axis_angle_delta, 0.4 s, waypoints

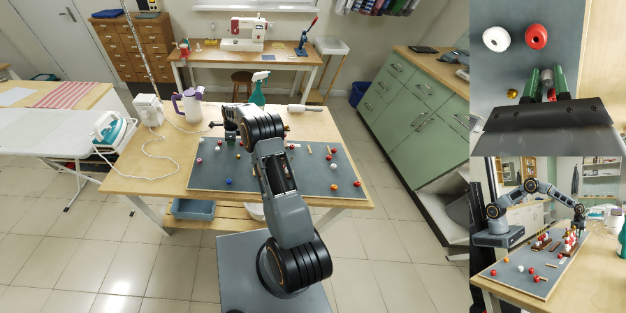R 633 74 35, 0 0 -100, 98 -22 0, 23. Base. Camera 16 154 672, 63 -10 -77, -16 -99 0

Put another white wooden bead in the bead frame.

position: -3.1 -3.0 7.9; rotation: 0.31 -0.95 0.00 0.1; gripper: 0.0
base: 0.0 0.0 0.0
